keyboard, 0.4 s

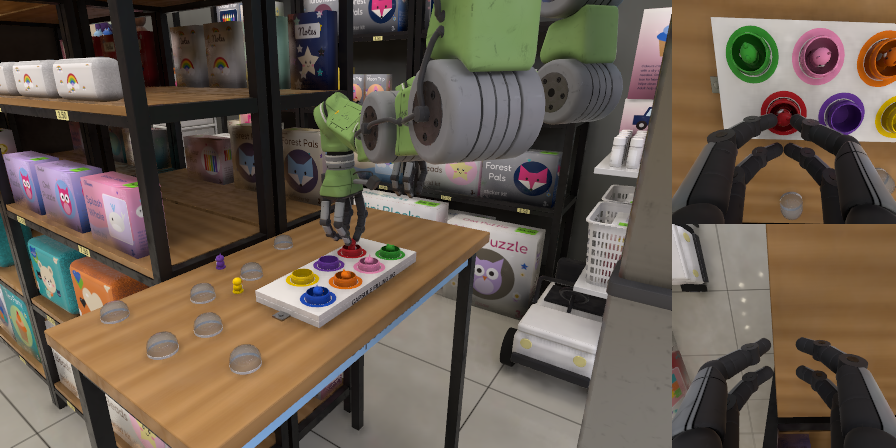R 196 323 1198, 0 100 0, -61 0 -79, 27, tips 18 -22 147, 18 21 147, -18 22 147, -18 -22 147. L 14 345 909, 5 100 -4, -61 0 -79, 13, tips 18 14 147, 18 -15 147, -18 -8 144, -18 8 145. Base. Camera 403, -1 33 94, 100 2 0

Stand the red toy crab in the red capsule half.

L> f5 z2 thumb 0 6 2 index 0 -9 3 middle 0 -2 0 ring 0 2 0
